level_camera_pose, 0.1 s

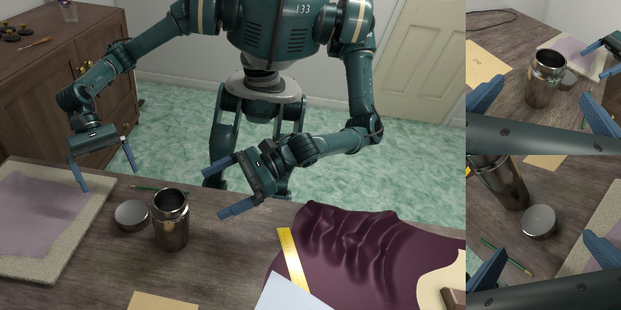R -252 528 487, 46 68 -57, -80 5 -59, 110. L 4 464 405, -87 38 -30, -33 -1 94, 110. Camera 613, 6 66 75, 100 -9 0
R437632372546568443420505441110 L501616351413538470467499594110

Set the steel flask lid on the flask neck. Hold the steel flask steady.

R443631366545569443420502440110
